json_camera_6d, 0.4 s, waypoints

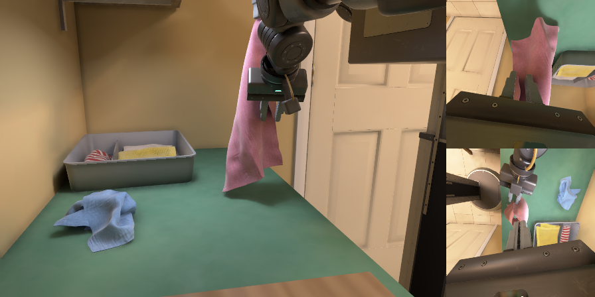R 79 -290 691, -3 99 13, -88 3 -47, 2. L 105 -74 712, 2 52 85, -100 -4 4, 20. Base. Camera 301, 0 -97 -24
{"right": {"position": [0.079, -0.290, 0.691], "rotation": [0.472, 0.129, -0.872, -0.881, 0.034, -0.471], "gripper": 0.002}, "left": {"position": [0.105, -0.074, 0.712], "rotation": [-0.052, 0.854, -0.517, -0.998, -0.035, 0.043], "gripper": 0.020}, "base": [0.000, 0.000, 0.000]}

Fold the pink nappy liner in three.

{"right": {"position": [0.079, -0.290, 0.690], "rotation": [0.472, 0.129, -0.872, -0.881, 0.034, -0.472], "gripper": 0.005}, "left": {"position": [0.107, -0.073, 0.716], "rotation": [-0.053, 0.854, -0.517, -0.998, -0.036, 0.043], "gripper": 0.020}, "base": [0.000, 0.000, 0.000]}
